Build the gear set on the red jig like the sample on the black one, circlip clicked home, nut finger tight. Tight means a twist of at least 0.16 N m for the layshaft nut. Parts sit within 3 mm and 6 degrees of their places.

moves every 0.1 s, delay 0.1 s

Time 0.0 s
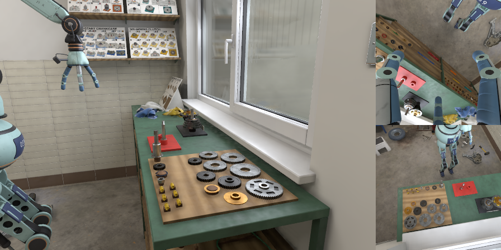C515 R381525518500600500456500590142t500418647i571541647m429541647e309417500

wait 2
B502497499
B504493498
B505490498
B506488498
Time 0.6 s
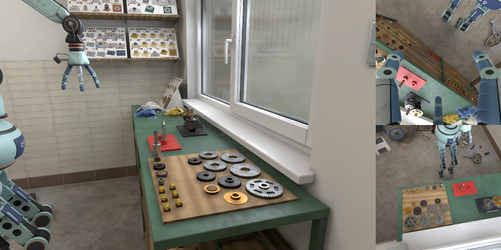C515 R383525516500600500456500590142t500418647i571541647m429541647e311417498

B508485497
B510482496
B511479495
B512477494
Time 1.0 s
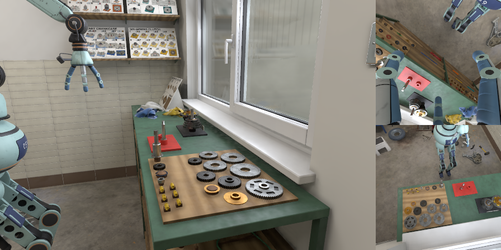C515 R391525510500600500457500590142t500418647i571541647m429541647e318417493

B513474494
B515472493
B516470493
B517468493
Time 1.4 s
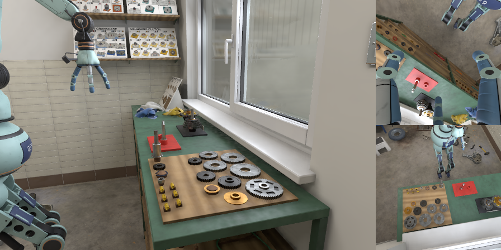C515 R402525499500600500459500591142t500418647i571541647m429541647e329417484

B518466492
B518465492
B519464492
B519463491
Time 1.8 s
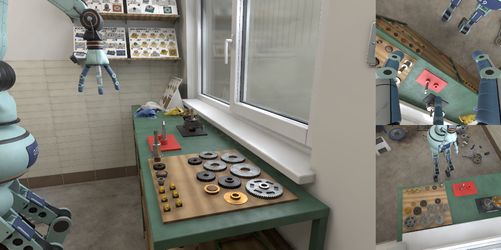C515 R416525486500600500461500592142t500418647i571541647m429541647e343417473

B520462491
B520461491
B520461491
B521461491
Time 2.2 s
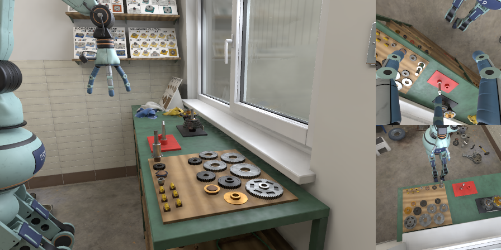C515 R431525472500600500464500593142t500418647i571541647m429541647e357417460

B521461491
B520462491
B520461491
B520463491
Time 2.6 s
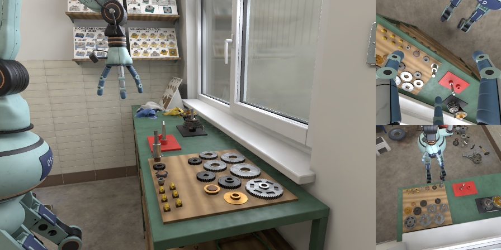C515 R444525459500600500466500594142t500418647i571541647m429541647e368417450

B519464492
B518466492
B517467492
B516469493
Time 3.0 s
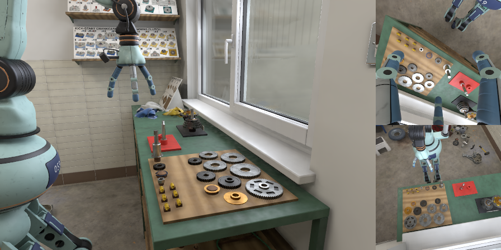C515 R459525443500600500469500595142t500418647i571541647m429541647e384417435

B515471493
B514473494
B513475494
B512478495
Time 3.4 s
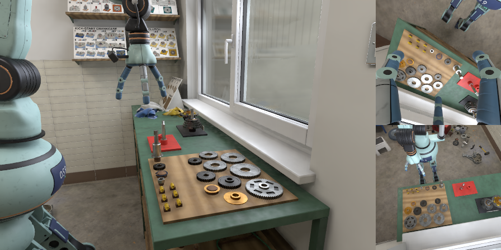C515 R469525431500600500470500596142t500418647i571541647m429541647e394417425

B510481496
B509483496
B507486496
B506489497
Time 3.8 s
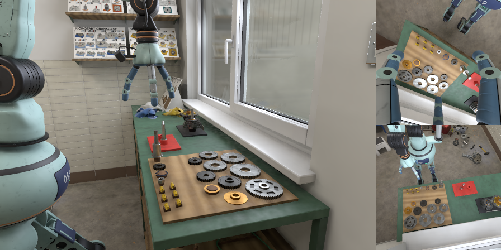C515 R474525425500600500471500596142t500418647i571541647m429541647e399417420

B504493499
B503496499
hold
hold
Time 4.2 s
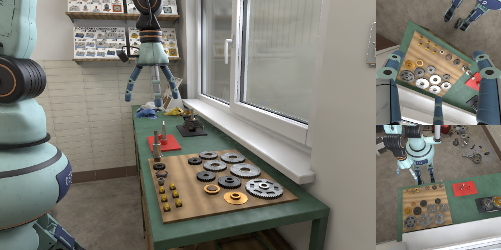C515 R476525422500600500472500596142t500418647i571541647m429541647e402417417

hold
R498504511500502500500t500507500i494497500m506497500
R497509522500505500500t500512500i490494500m510494500
R496512530500510500500t500511500i490494500m510494500
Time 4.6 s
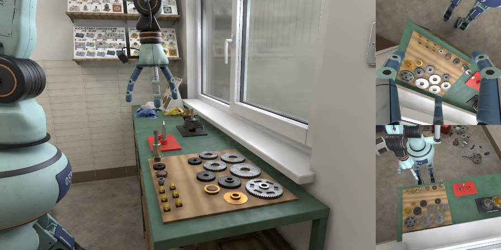C515 R476527427500600499475500597134t500425647i565537647m435537647e403417418

R495514535501515500500t500509499i491495499m509495499
R495515536501517500500t500506500i491495500m509495500
R495515536501518500500t500505500i490495500m510495500
R495514537501518500500t500505500i490494500m510494500
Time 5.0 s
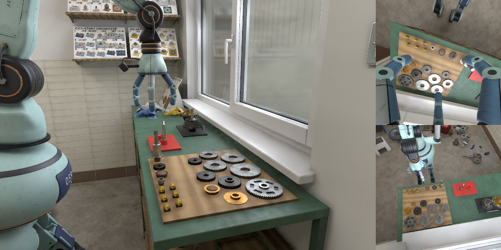C515 R473533440500600499496501600112t500434647i555532647m445532647e406418419

R495514536501517500500t500507500i490494500m510494500
R495514536501518500500t500508500i490494500m510494500
R495515536501518500500t500508500i490494500m510494500
R495516536501518500500t500508500i490494500m510494500
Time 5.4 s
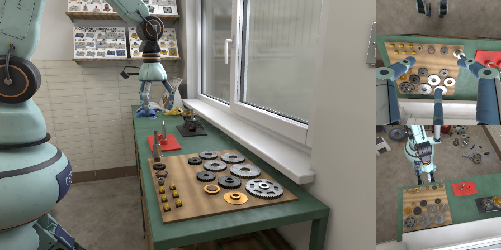C515 R470540458500600499527501596085t500444647i541524647m459524647e413421426

R495517536501518500500t500508500i490494500m510494500
R495519534501518500500t500509500i489494500m511494500
R496522531501518500500t500511500i495497500m505497500
R497526527501517500500t500512500i495497500m505497500
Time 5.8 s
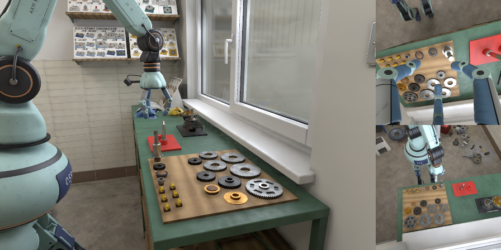C515 R468547472500600500549500587063t500453647i531518647m469518647e417424432

R497529524501516500500t500512500i497498500m503498500
R498528516501511500500t500503499i494497498m506497498
R499523508500506500500t500513496i481489492m519489492
R500513502500505500500t500505499i495497498m505497498
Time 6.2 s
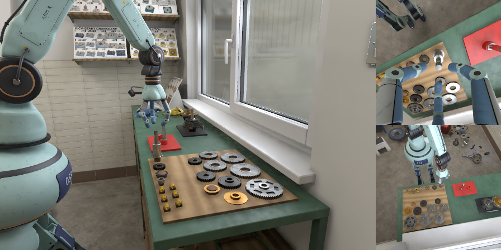C515 R467559480500600500566500576047t500464646i525515646m475515646e425429441

R500503500501505500500t500514497i487493495m513493495
R500500499501504500500t500498502i510506504m490506504
hold
R500500500
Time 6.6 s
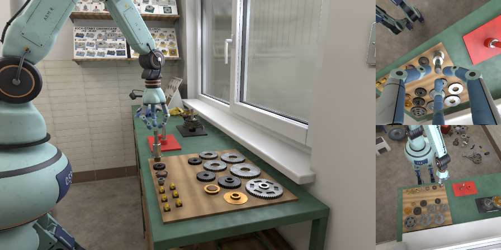C515 R467561481500600500570500571037t500472646i522513645m478513645e427431443

hold
R500502500
R501512499
R503524499
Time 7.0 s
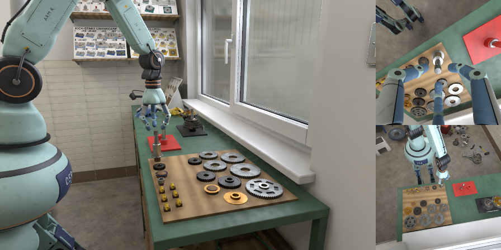C515 R467564481500600500570500571045t500469646i526515646m474515646e428432444

R503532499
R501535500
R499533500
R500526500
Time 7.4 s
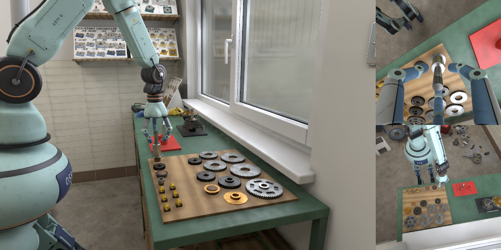C515 R468578480499600500570500571045t500469646i526515646m474516646e436440450

R500514500
hold
R499501499
hold
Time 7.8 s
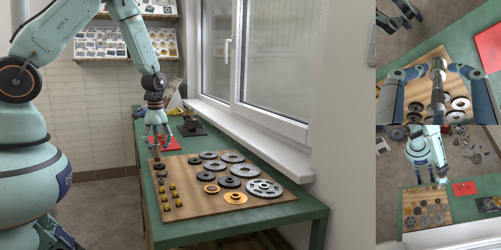C515 R468582480500600500570500571045t500469646i526515646m474516646e438442451

R500500500t500506500i495497500m505497500
Rt500512500i490494500m510494500
R500501500t500512500i490494500m510494500
Rt500509500i490494500m510494500
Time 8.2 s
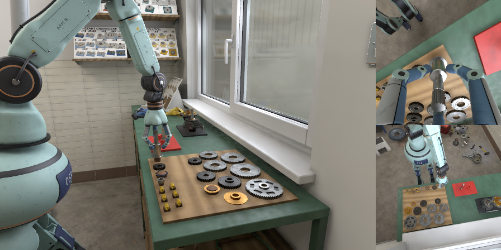C515 R467582480500600500570500571030t500477647i521512647m481511647e438442451

Rt500507497i492495496m506496497
R501501501t500519489i476485484m522487485
Rt500531480i464478470m534480471
Rt500527484i469481477m529483478
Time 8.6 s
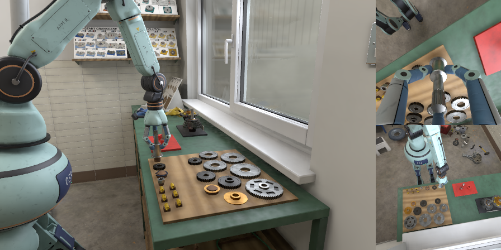C515 R467582480500600500570500571027t500478647i519511647m482510646e438442451

Rt500524487i472483480m526486482
hold
R500498500
R500493500
R500484500t500525486i471481478m527484480
R500470500t500528483i467479474m531482476
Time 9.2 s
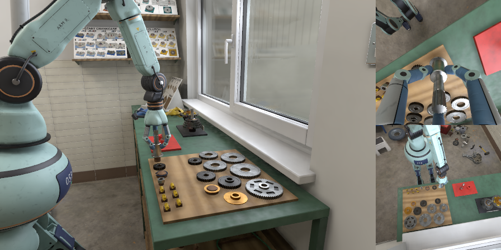C515 R468580480500600500570500571027t500478646i519512646m483510646e436440450

R500456501t500531481i464477470m534480473
R499445509t500532480i463477468m535480471
R498443519i463476468
R498452536
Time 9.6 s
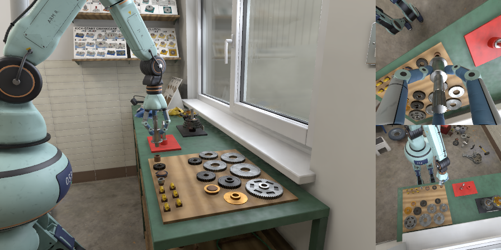C515 R468564482500600500570500571026t500479646i519512646m483510646e428432444

R498465552
R497482560
R497493563
R497497565
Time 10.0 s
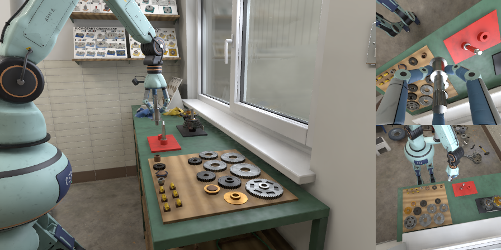C515 R466548506500600500570500571026t500479646i519512646m483510645e424434453

R497498566
R497499565
R497501563
R498508554
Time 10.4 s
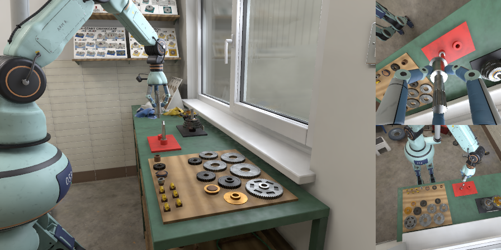C515 R464548531500600499570501571026t500479646i519512646m483511645e425443465

R498516541
R499522523
R500523508
R501515500
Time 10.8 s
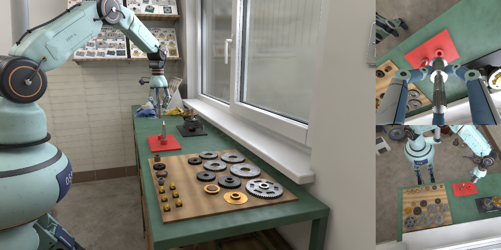C515 R462556550500600499570501571026t500479646i519512646m483511645e427458479

R501505499
Ri463475467m534479471
hold
hold
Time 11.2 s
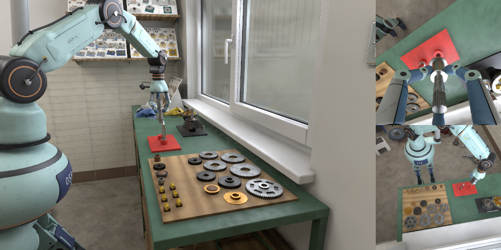C515 R463560549500600500570500571026t500479646i519511646m483510645e427458479

R502508500
R504518500
R504525500
R502527500
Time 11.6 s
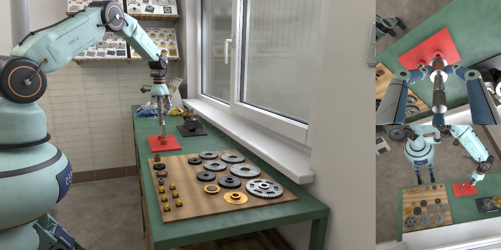C515 R464567550500600500570500571026t500479646i519511646m483510645e429462481

R500525499
R500520500
R500513500
R500508499
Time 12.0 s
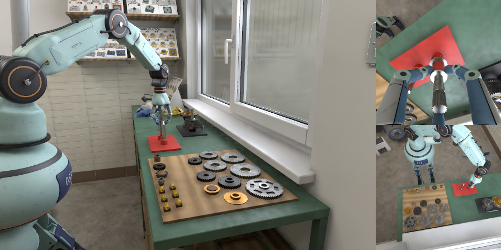C515 R464576550500600500570500571026t500479646i519511646m483510645e430467484

R500507499
R501510500
R501509500
R501507500
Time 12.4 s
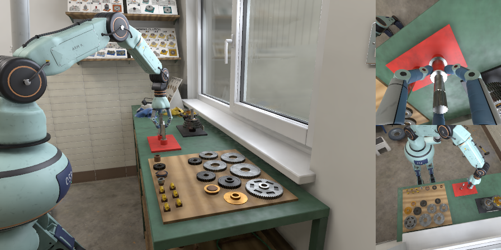C515 R464580549500600500570500571026t500479646i519511646m483510645e431469484

R501504500
Ri464475467m533479473
hold
hold
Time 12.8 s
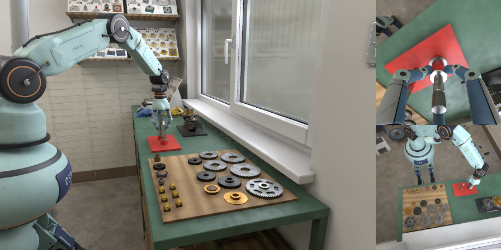C515 R464582549500600500570500571026t500478646i519510646m483509645e431470485

R501501500t500518492i479486487m519489489
Rt500501500i500500501m501500500
Rt500498500i502501500m498501500
R501499500t500497500i503502500m497502500
R500492500t500491499i508506499m490506500
R500482500t500488500i510507500m488508501
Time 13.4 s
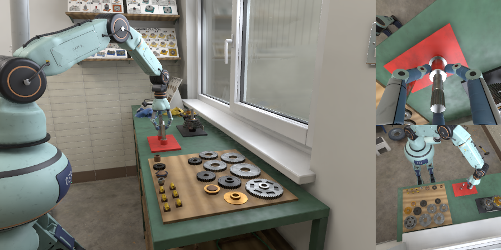C515 R464581549500600500570500571033t500473647i522512646m481511645e431469484

R499468499t500491500i508505500m490506501
R500457497t500497500i504502500
R500459487500498500500
R501470475499495500500t500501500
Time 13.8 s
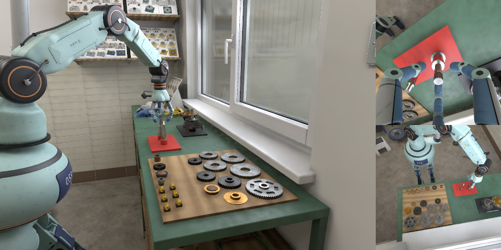C515 R464568549500600501570499571055t500464646i531518646m470517646e429462481

R503482459499488500500
R504494447499479501500
R504499441500474501500
R504500439500471500500
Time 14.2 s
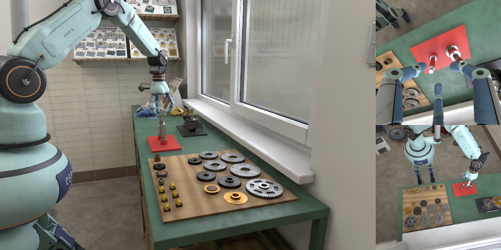C515 R466560529500600500551500586055t500464646i531517646m469518646e429445466

R504500440499471500500
R504501440499471500500
R504503439499471500500
R504505440499471500500
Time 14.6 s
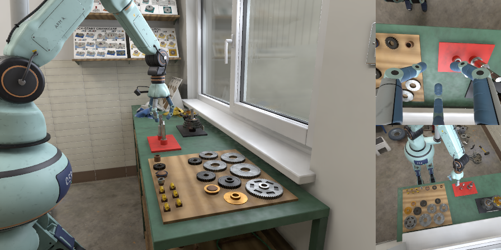C515 R468560503500600501510499600055t500465646i531517646m469518646e428436451

R504510441499471500500
R504516443499471499500
R504525448499471499500
R503534453499471500500
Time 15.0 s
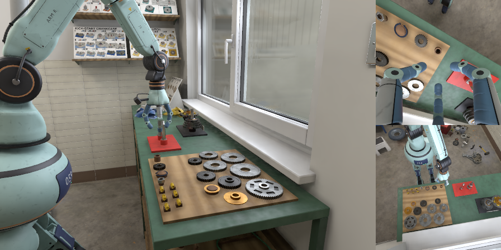C515 R471565477500600501466499594055t500465646i531517646m469518646e431433442

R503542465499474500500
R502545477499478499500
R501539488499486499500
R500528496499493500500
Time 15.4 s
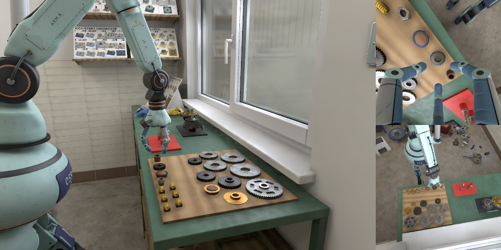C515 R472581464500600501437499578055t500465646i531517646m469518646e440440443

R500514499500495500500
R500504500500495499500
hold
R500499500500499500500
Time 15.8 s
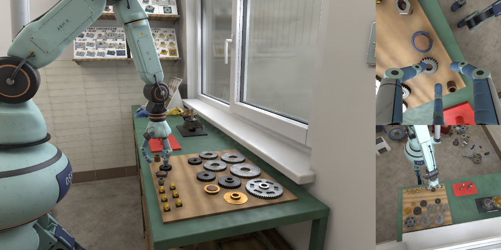C515 R472589463500600500429500571055t500465646i531517646m469518646e445445445

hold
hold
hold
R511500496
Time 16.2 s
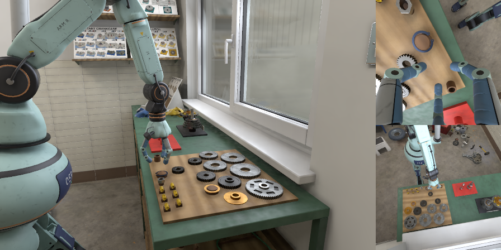C515 R472589463500600500429500570055t500465646i531517646m469518646e445445445

R521500492
R523501490
R520500492
R511500496500503500500
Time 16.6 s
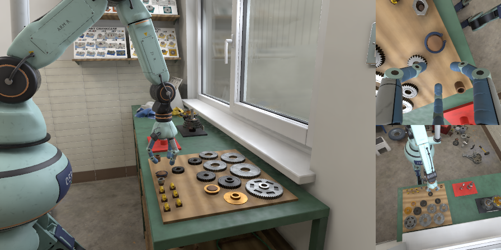C515 R480589460499600500429499570055t500465646i531517646m469518646e448447442

R504500498500505500500
R501500500500504499500
R500500500
hold
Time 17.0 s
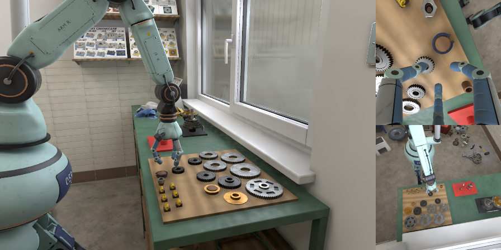C515 R482589459500600500433500574055t500465646i531517646m469518646e449447442

hold
R508500496500504500500
R516500492500509500500
R517500491500511500500
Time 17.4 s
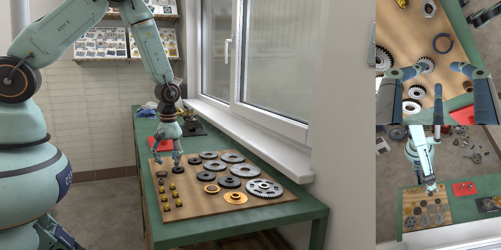C515 R484589458500600500436500577055t500465646i531517646m469518646e450448440

R515500493500510500500
R509500496500508500500
R503500498500507500500
hold
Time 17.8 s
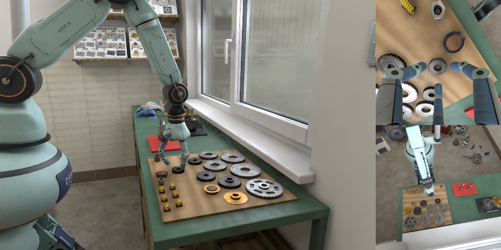C515 R490589456500600500447500585055t500465646i531517646m469518646e452449439

hold
hold
R500509500
R500518500
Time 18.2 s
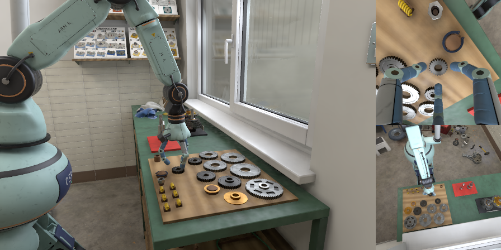C515 R490589455500600500449500586055t500465646i531517646m469518646e452450439

R500517500
R501512500
R500506500
hold
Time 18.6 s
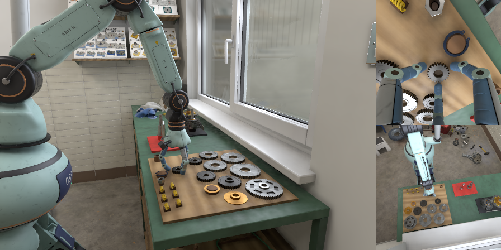C515 R490596455500600500449500586055t500465646i531517646m469518646e455454440

R500501500
Ri500501501
Rt500505500i496498501m505498500
R500502500t500502500i498499500m503499500
Rt500507498i490495497m510494497
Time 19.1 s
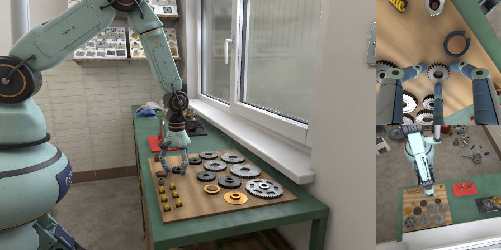C515 R489596455500600500449500586050t500468646i530517646m472516646e455454440

Rt500513496i483490494m516491494
Rt500514495i482490493m517490493
R500501500t500513496
Ri486492495
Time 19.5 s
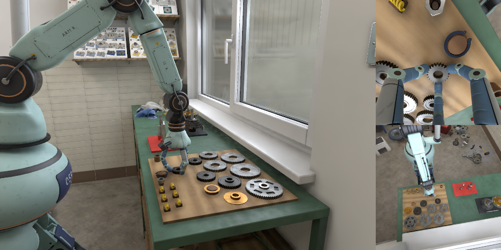C515 R490596455500600500449500586039t500472645i524514645m477514645e455454441

hold
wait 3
R500495501
R500487501
R499474502
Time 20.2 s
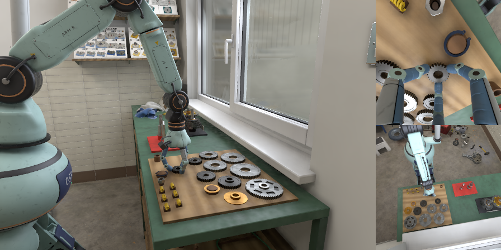C515 R490595455500600500449500586039t500472645i524514645m477514645e455454440

R498463505500501500500
R496455515500502500500
R493451527500503501500
R490458540500504501500
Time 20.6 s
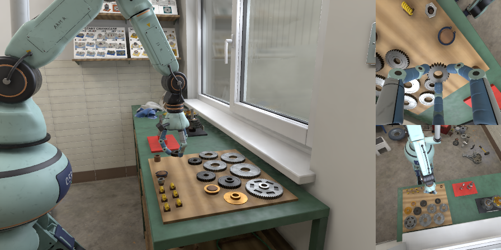C515 R488578460501600500451500587039t500472645i524514645m477514645e446444439

R488468549500504500500
R487479555500504501500
R487486558500504501500
R486493559500504500500
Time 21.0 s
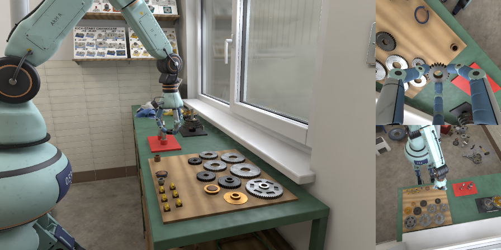C515 R482564485500600499457501590039t500472645i524514645m477514645e435438447

R485497560501505500500
R485499560501505501500
R485500561501504501500t500511496i485492493m514491494
R486500558501503500500
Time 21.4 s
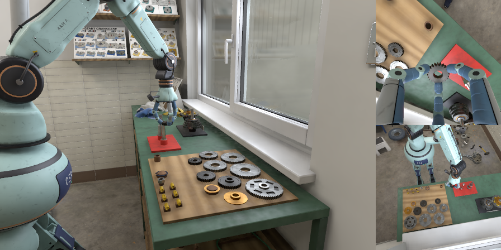C515 R475563508500600499463501593039t500472645i524514645m477514645e433442457

R487500553501503500500
R490500542501502500500
R493500528501501500500
R497500514
